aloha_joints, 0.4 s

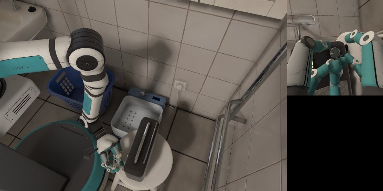R joints 57 83 115 58 -77 -113, 92 -429 511, -46 -81 -36, 79 -18 -59, 37, tips 0 -28 146, 43 -14 147, 17 23 147, 13 -18 90, 14 5 117. Torso joints 527. Camera -61 -602 1376, 51 21 -83, 38 -93 0
[0.992, 1.444, 2.006, 1.011, -1.352, -1.978, 0.23, 0.000, -0.028, 0.146, 0.043, -0.014, 0.147, 0.017, 0.023, 0.147, 0.013, -0.018, 0.090, 0.014, 0.005, 0.117, 0.527]

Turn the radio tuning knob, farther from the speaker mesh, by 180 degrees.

[1.016, 1.436, 1.984, 0.995, -1.342, -2.007, 0.22, 0.000, -0.028, 0.146, 0.042, -0.014, 0.146, 0.016, 0.023, 0.146, 0.012, -0.017, 0.094, 0.017, 0.006, 0.113, 0.527]
